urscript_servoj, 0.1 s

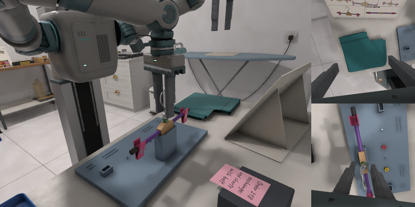R joints 108 25 -110 101 -76 76 -4, 594 -92 173, 0 0 -100, -97 25 0, 39. L joints 125 54 -101 96 -67 106 -137, 560 369 396, 0 0 -100, 0 -100 0, 128. Torso joints 633. Camera 918 -494 396, -62 70 -36, 76 65 -5
servoj([1.8811, 0.4410, -1.9140, 1.7652, -1.3299, 1.3184, -0.0720]) # right
rq_move(178) # right
servoj([2.1892, 0.9389, -1.7609, 1.6753, -1.1757, 1.8419, -2.3861]) # left
rq_move(0) # left
set_torso([0.633])

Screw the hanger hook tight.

servoj([1.9413, 0.4433, -1.8700, 1.7444, -1.2621, 1.3873, -0.0950]) # right
servoj([2.1895, 0.9395, -1.7608, 1.6763, -1.1756, 1.8417, -2.3857]) # left
